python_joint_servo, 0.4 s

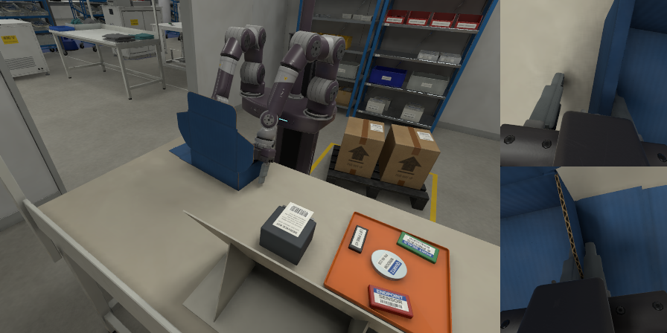R joints -14 2 75 75 -60 7 73, 474 -108 20, 44 0 -90, -1 -100 -1, 6. L joints -8 3 67 83 -53 9 58, 457 160 22, 37 7 -93, 0 -100 -8, 48. Torso joints 675. Base. Camera 1081 607 592, -66 -50 -56, -63 78 4
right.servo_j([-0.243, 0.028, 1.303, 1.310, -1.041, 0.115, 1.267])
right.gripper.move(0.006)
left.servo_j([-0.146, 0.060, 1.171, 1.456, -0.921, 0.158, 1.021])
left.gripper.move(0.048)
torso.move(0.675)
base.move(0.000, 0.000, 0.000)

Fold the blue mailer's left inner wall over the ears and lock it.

right.servo_j([-0.236, 0.018, 1.344, 1.277, -1.053, 0.104, 1.276])
right.gripper.move(0.000)
left.servo_j([-0.172, 0.014, 1.297, 1.349, -0.967, 0.195, 1.082])
torso.move(0.673)
